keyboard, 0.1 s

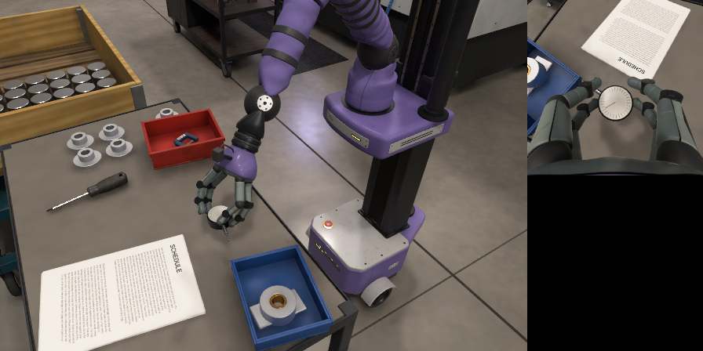R -100 625 610, -39 75 -54, -81 0 59, 36, tips 19 -26 147, 18 25 146, -18 33 148, -18 -33 148. Camera 1555, 0 65 76, 100 0 0

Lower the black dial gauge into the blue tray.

> d10 r5 s9 q4 middle 0 -1 -1 ring 0 1 0
